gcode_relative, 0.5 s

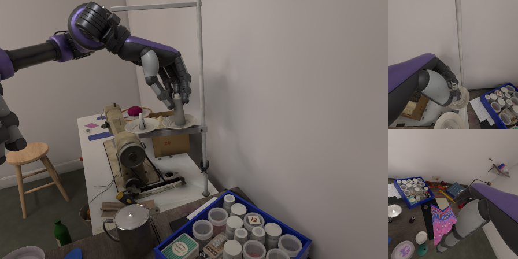R 661 58 542, 0 0 -100, 100 0 0, 168, tips 26 -19 216, 37 182 218, 7 183 219, -22 184 213, -49 181 180. L 729 626 385, 42 -20 -88, -48 -88 -3, 26, tips 27 -53 218, 37 -105 219, 7 -105 220, -21 -100 213, -48 -103 191. Camera 1106 -138 699, -35 82 -45, 93 36 -5

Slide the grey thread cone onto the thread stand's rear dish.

T1 G91 G1 X0.1 Y0.0 Z0.0
T2 G91 G1 X-57.6 Y23.3 Z-23.3 A0.0 B0.0 C0.0 S42.5
T2 M100 (thumb) 0.0 4.5 -0.1
T2 M100 (index) 0.0 -10.6 -0.1
T2 M100 (middle) 0.0 -9.5 -0.1
T2 M100 (ring) 0.0 -15.2 -0.1
T2 M100 (little) 0.0 -14.3 0.0
